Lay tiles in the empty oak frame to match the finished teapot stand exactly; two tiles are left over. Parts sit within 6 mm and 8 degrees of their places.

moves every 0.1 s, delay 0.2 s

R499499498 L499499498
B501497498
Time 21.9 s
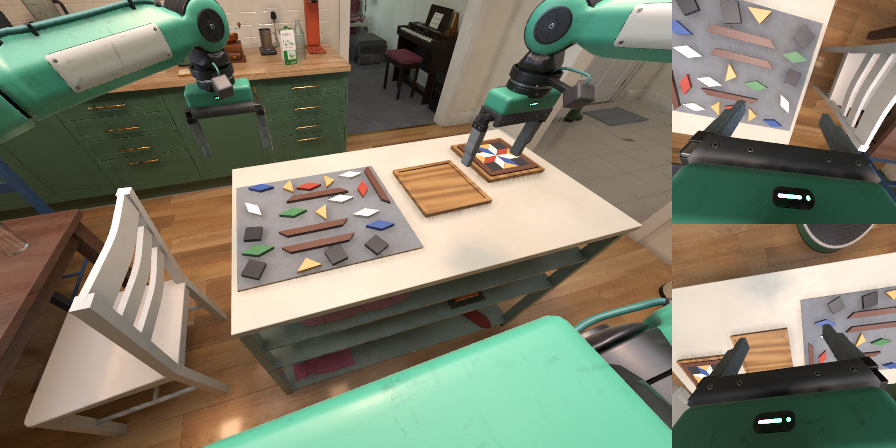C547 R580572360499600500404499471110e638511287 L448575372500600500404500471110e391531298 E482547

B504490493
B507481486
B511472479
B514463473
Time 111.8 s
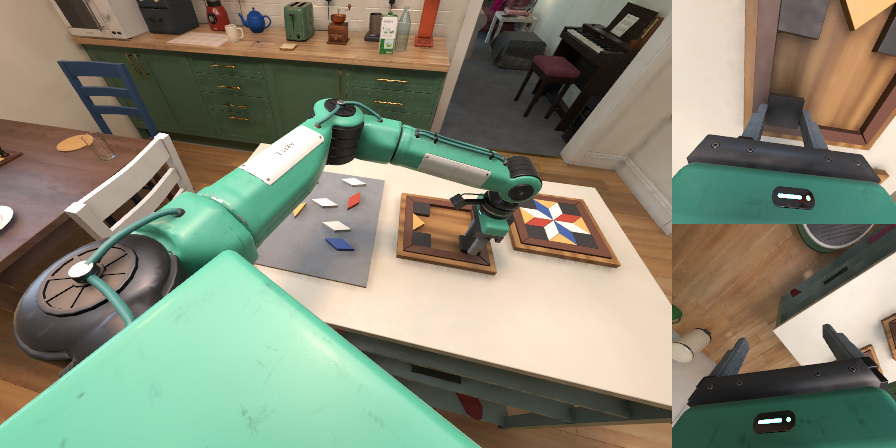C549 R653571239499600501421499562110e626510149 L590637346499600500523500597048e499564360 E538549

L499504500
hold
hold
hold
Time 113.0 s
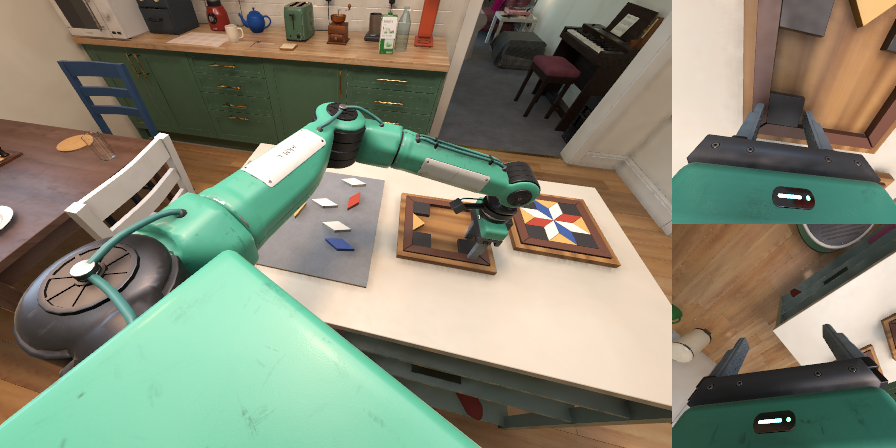C549 R653571239499600501421499562110e626510149 L590639345499600500523500597055e500565359 E538549

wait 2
L499493499
L497487499500500500489
L488482500
L478481500e483486509
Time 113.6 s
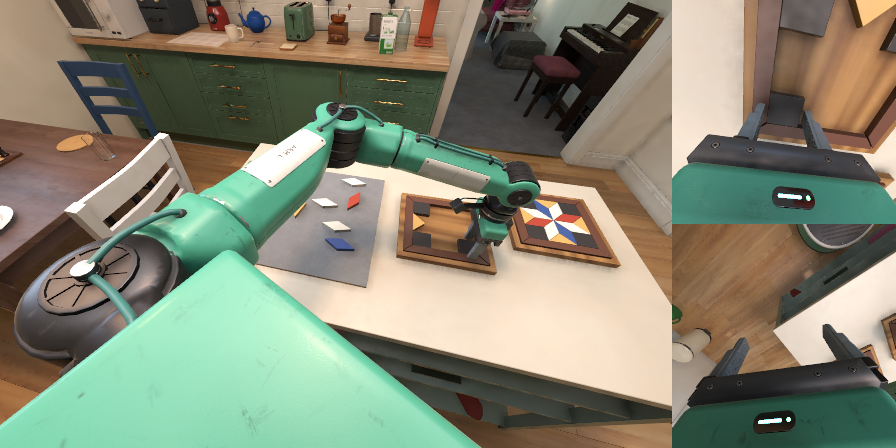C549 R653571239499600501421499562110e626510149 L590638345499600500523500597055e500565359 E538549

L466484500500499500500
L456489500
L450495500
L447497500
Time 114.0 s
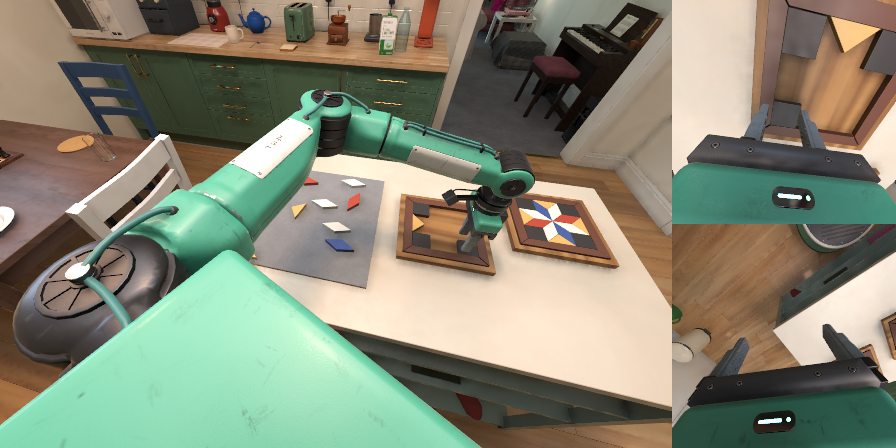C549 R653572239499600501421499562110e626510149 L582632345499600501522499598044e491560363 E538549

L445498499499499500500e452496512
L445499499e451495508
L446500499
L445500499
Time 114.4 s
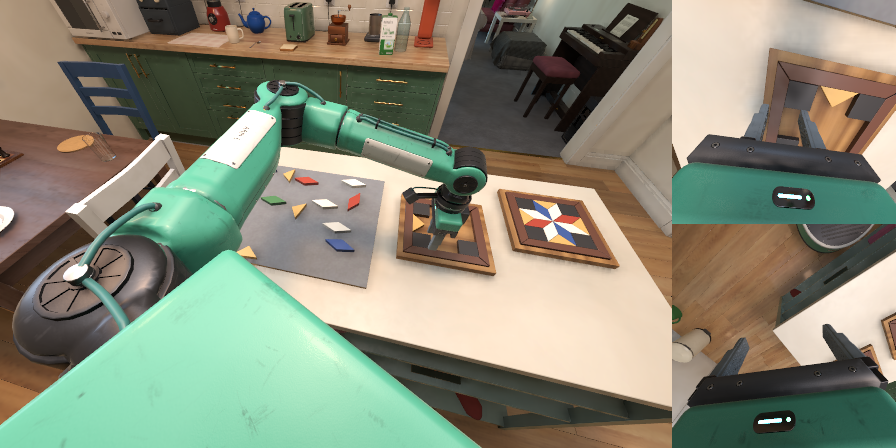C549 R653572239499600501421499562110e627510149 L559631345500600500521500598044e471558370 E538549

L445499500500499500500
L444500500
L445500500500499501500e447496494
L446500499
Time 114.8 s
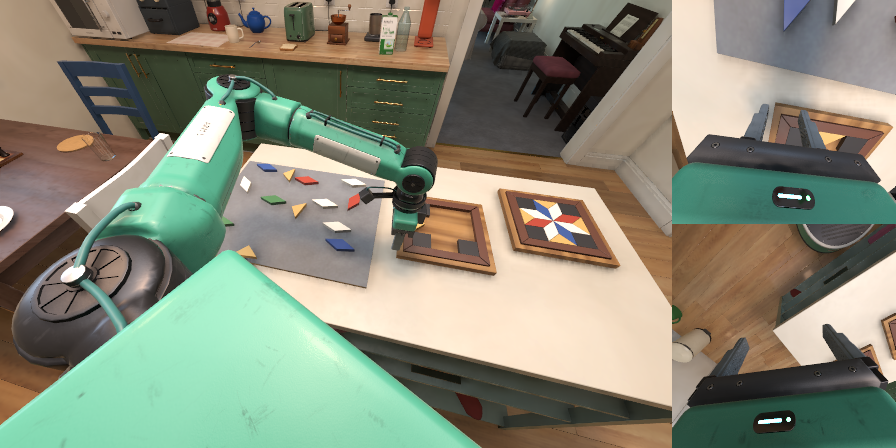C549 R653571239499600501421499562110e627510149 L536630345500600500521500598044e448557371 E538549

L446499499
L445500499
L446500499500499500500
L446500499
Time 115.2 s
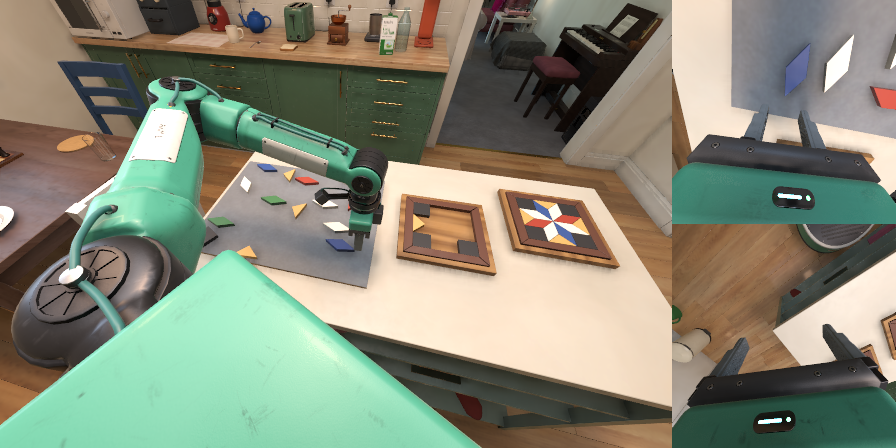C549 R653572239499600501421499562110e627510149 L513631345500600501520499598044e424557367 E538549

L446500499
L446499499500499501500
L446499500
L445500499
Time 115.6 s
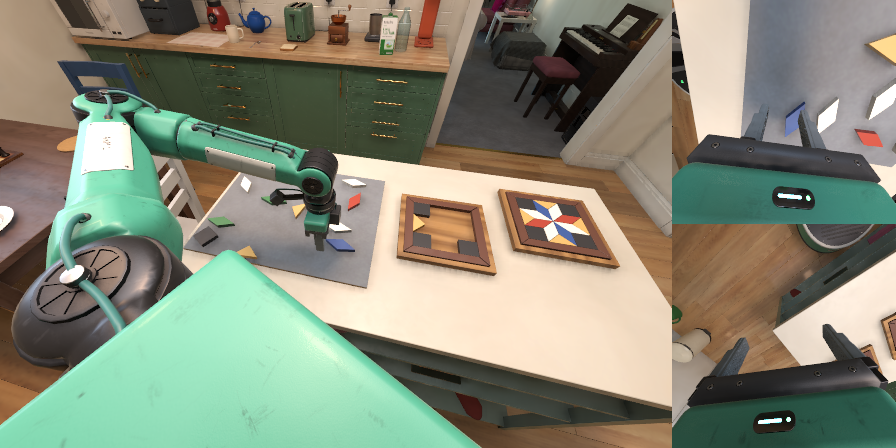C549 R653571239499600501421499562110e627510149 L489631345500600501519499598044e398559355 E538549

L446500499500499500500
L447501499e456505442
L450503499e463506444
L454504499e473506449
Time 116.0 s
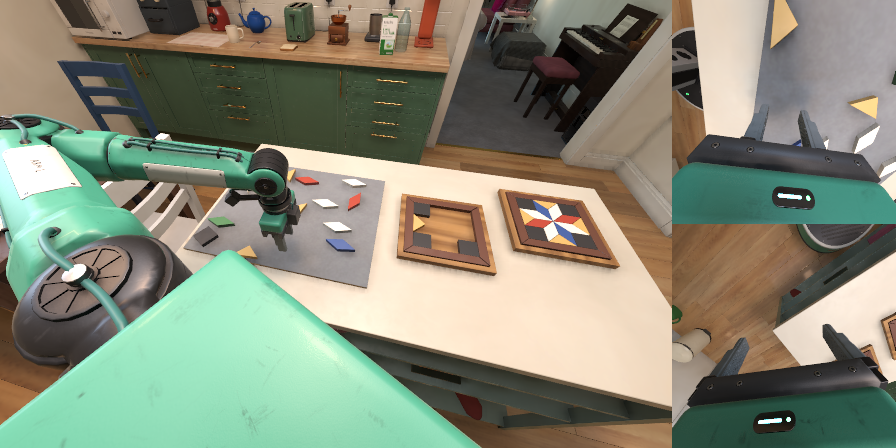C549 R653571239499600501421499562110e627510149 L469631346500600500518500598044e375560333 E538549

L462506500500499501500
L471509499
L481510499
L489508500500500500500
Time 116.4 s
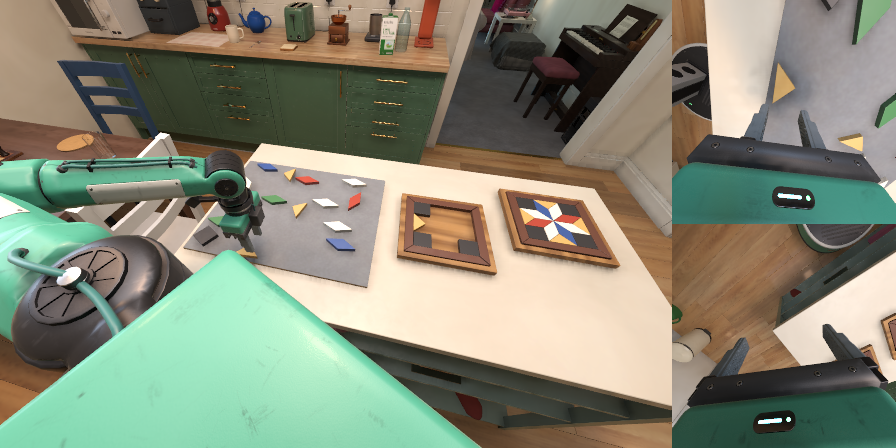C549 R653571239499600501421499562110e628510150 L446633346500600501517499599044e362561311 E538549

L495504500
hold
hold
hold
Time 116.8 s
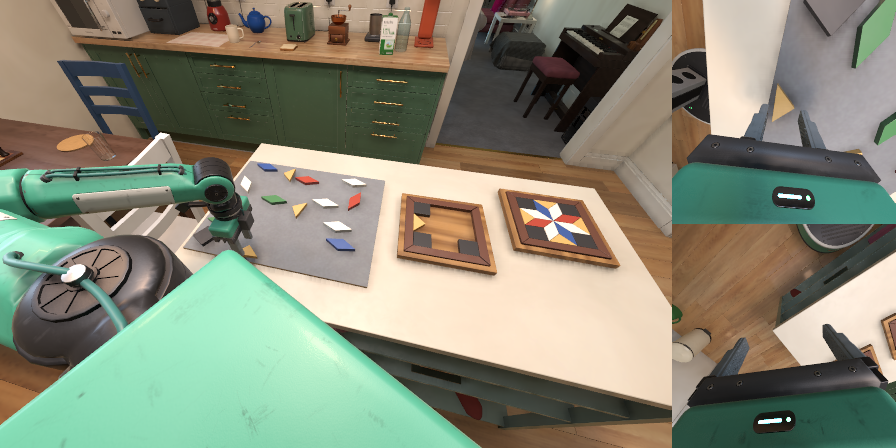C549 R653571239499600500421499562110e627510150 L441636346500600500517500599044e359561305 E538549

hold
hold
L501500499
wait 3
L499505500
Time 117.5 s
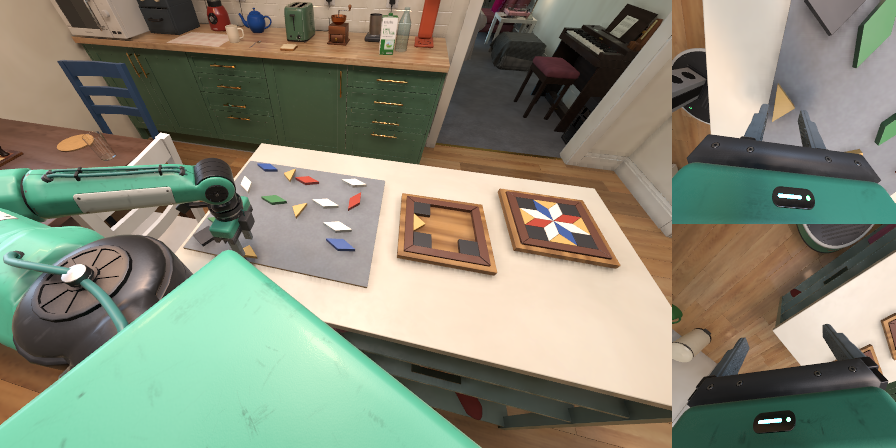C549 R653571239499600500421499562110e627510150 L441636346500600500516500599044e359561306 E538549

L499511500
L500512499
L500510499
L499506499
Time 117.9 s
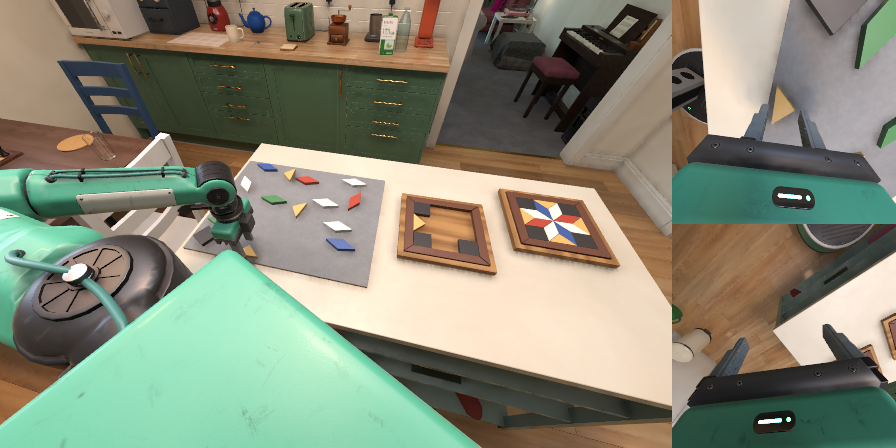C549 R653571239499600501421499562110e627510150 L441639346500600500516500599044e360560307 E538549

L499502499
hold
hold
L500500500500500500460
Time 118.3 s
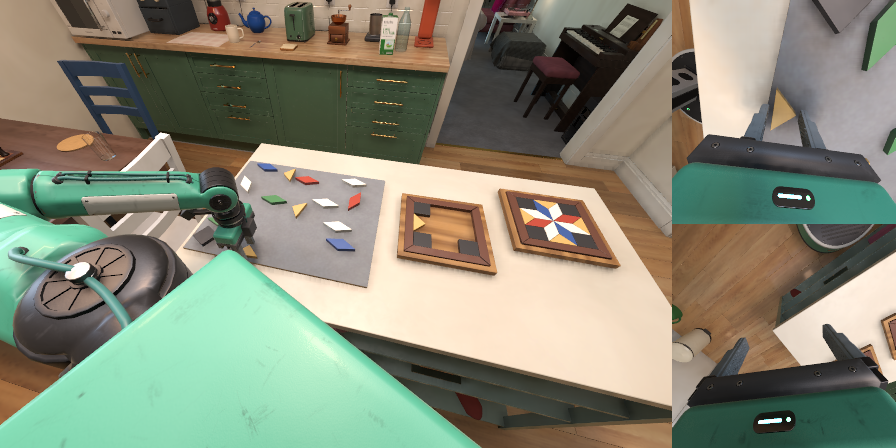C549 R653571239499600501421499562110e627510150 L441642346500600500517500599044e360560308 E538549

L500500500500500500460
L500499499500500500460
hold
hold
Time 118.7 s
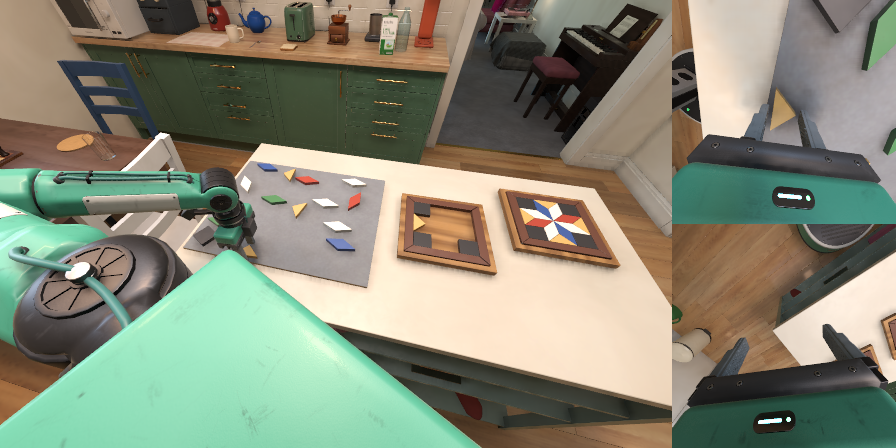C549 R653571239499600501421499562110e627510150 L441642346500600500517500599044e360560308 E538549

L499499499500499500460
L499500500500500500490
L500500500500500500490
L500499500500500500490
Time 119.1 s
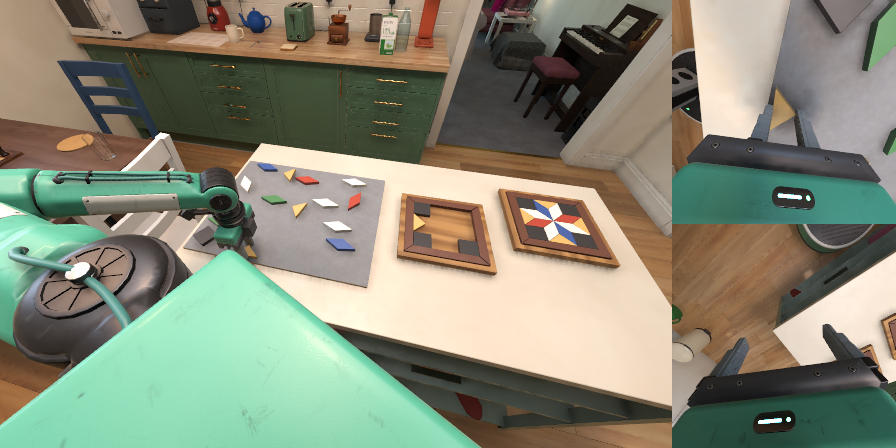C549 R653571239499600501421499562110e627510150 L441642346500600500516500599033e360560308 E538549

hold
L499500499
hold
hold
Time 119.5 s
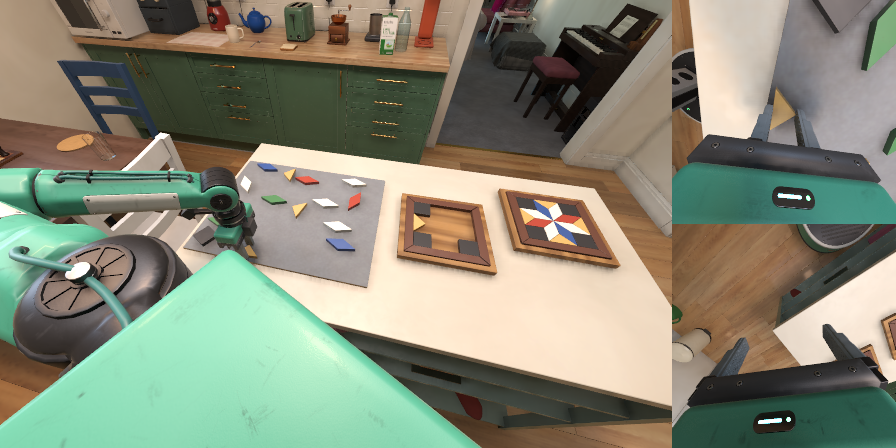C549 R653571239499600500421499562110e627510150 L441642346500600500516500599033e360560308 E538549

hold
hold
L500491499e498504496
L501482499
L509475500
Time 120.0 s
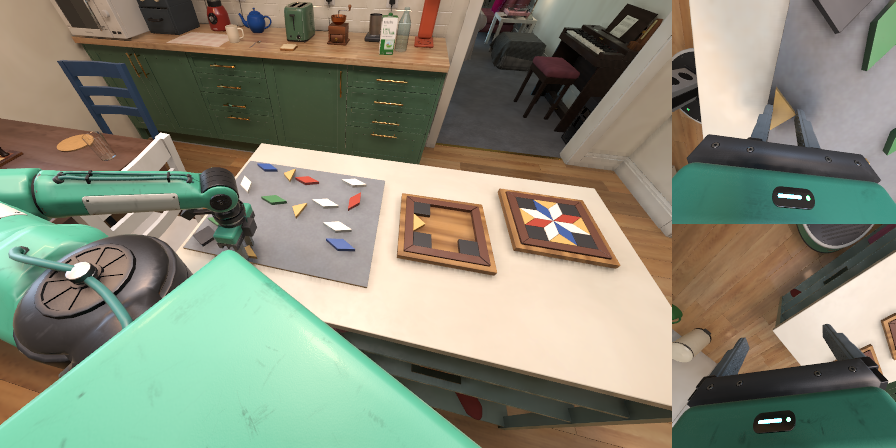C549 R653571239499600500421499562110e627510150 L441642346500600500516500599033e360560308 E538549

L520474500
L533480500500501500500
L541487500
L547493501
